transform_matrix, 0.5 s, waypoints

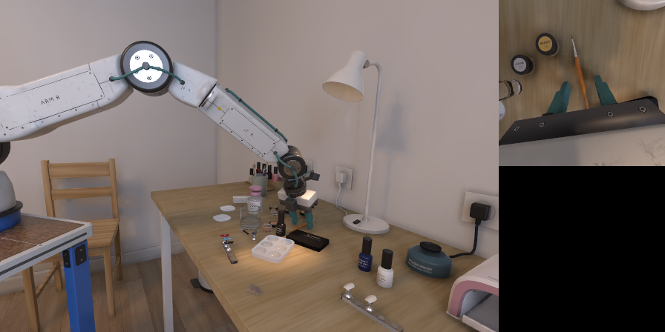R 670 -743 765, 33 -19 -93, -49 -87 0, 46. Camera -126 -770 1079, 95 25 -17, 26 -97 2
matrix: 0.807 -0.493 0.326 0.670 -0.456 -0.870 -0.187 -0.743 0.376 0.002 -0.927 0.765; gripper: 0.046

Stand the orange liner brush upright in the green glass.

matrix: 0.806 -0.494 0.326 0.670 -0.457 -0.869 -0.188 -0.743 0.376 0.002 -0.927 0.765; gripper: 0.008
